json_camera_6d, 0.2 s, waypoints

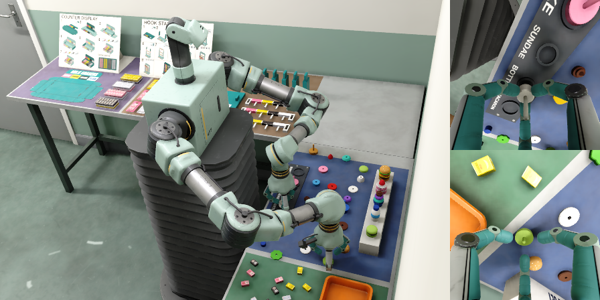R 325 339 1505, 12 77 62, 13 -64 76, 44, tips 0 -30 133, 26 15 132, -26 15 132. L 205 194 1700, 12 77 62, 78 -46 42, 21, tips 0 19 132, 16 -8 132, -16 -9 132. Base. Camera 1262, -11 -77 -62
{"right": {"position": [0.325, 0.339, 1.505], "rotation": [-0.985, 0.010, 0.171, 0.126, -0.635, 0.762], "gripper": 0.044, "thumb": [0.000, -0.030, 0.133], "index": [0.026, 0.015, 0.132], "middle": [-0.026, 0.015, 0.132]}, "left": {"position": [0.205, 0.194, 1.700], "rotation": [-0.612, -0.439, 0.658, 0.782, -0.457, 0.423], "gripper": 0.021, "thumb": [0.000, 0.019, 0.132], "index": [0.016, -0.008, 0.132], "middle": [-0.016, -0.009, 0.132]}, "base": [0.000, 0.000, 0.000]}

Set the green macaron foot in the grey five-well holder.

{"right": {"position": [0.327, 0.349, 1.512], "rotation": [-0.985, 0.010, 0.171, 0.125, -0.635, 0.762], "gripper": 0.044, "thumb": [0.000, -0.030, 0.133], "index": [0.026, 0.015, 0.133], "middle": [-0.026, 0.015, 0.133]}, "left": {"position": [0.207, 0.205, 1.708], "rotation": [-0.605, -0.443, 0.661, 0.788, -0.454, 0.417], "gripper": 0.007, "thumb": [0.000, 0.011, 0.127], "index": [0.006, -0.002, 0.125], "middle": [-0.004, -0.002, 0.124]}, "base": [0.000, 0.000, 0.000]}
